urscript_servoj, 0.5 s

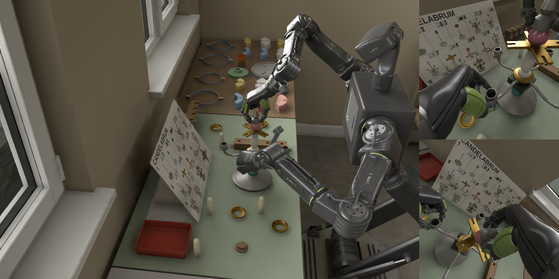R joints 128 9 -102 100 89 -77 89, 444 57 286, -1 0 -100, 100 3 -1, 27, tips 14 25 124, 24 68 125, 6 67 126, -10 42 56, -22 42 51. L joints 60 68 -56 117 90 -53 35, 444 176 161, -16 -50 -85, -95 32 0, 11, tips 15 -29 124, 15 -66 125, 7 -45 63, -10 -43 56, -22 -42 51. Torso joints 332. Base. Camera 418 1376 1106, 12 -81 -57, -99 -14 -2
servoj([2.2367, 0.1616, -1.7828, 1.7494, 1.5589, -1.3388, 1.5604]) # right
rq_move(182) # right
set_thumb([0.014, 0.025, 0.124]) # right
set_index([0.024, 0.068, 0.125]) # right
set_middle([0.006, 0.067, 0.126]) # right
set_ring([-0.010, 0.042, 0.056]) # right
set_little([-0.022, 0.042, 0.051]) # right
servoj([1.0525, 1.1885, -0.9858, 2.0417, 1.5789, -0.9246, 0.6135]) # left
rq_move(226) # left
set_thumb([0.015, -0.029, 0.124]) # left
set_index([0.015, -0.066, 0.125]) # left
set_middle([0.007, -0.045, 0.063]) # left
set_ring([-0.010, -0.043, 0.056]) # left
set_little([-0.022, -0.042, 0.051]) # left
set_torso([0.332])
set_base([0.000, 0.000, 0.0000])

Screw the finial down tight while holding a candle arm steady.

servoj([1.9824, 0.3808, -1.5867, 1.7078, 1.7372, -1.0570, 0.3896]) # right
rq_move(167) # right
set_thumb([0.015, 0.023, 0.124]) # right
set_index([0.024, 0.070, 0.125]) # right
set_middle([0.006, 0.071, 0.125]) # right
set_ring([-0.010, 0.040, 0.062]) # right
set_little([-0.021, 0.039, 0.056]) # right
servoj([1.0512, 1.1895, -0.9856, 2.0401, 1.5811, -0.9239, 0.6095]) # left
rq_move(255) # left
set_thumb([0.016, -0.042, 0.121]) # left
set_index([0.017, -0.053, 0.122]) # left
set_little([-0.021, -0.042, 0.051]) # left
set_base([0.000, 0.000, -0.0001])
